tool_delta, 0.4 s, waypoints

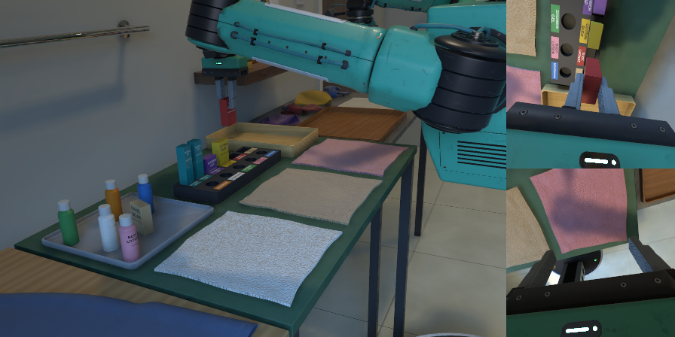R 270 185 1270, 0 100 0, 57 0 82, 110. L -81 245 1215, 0 100 0, -88 0 48, 21. Base. Camera 1173, -2 33 94, 100 6 0

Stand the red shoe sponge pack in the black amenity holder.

R500499500500500500500 L493501566500499500496 B500500500
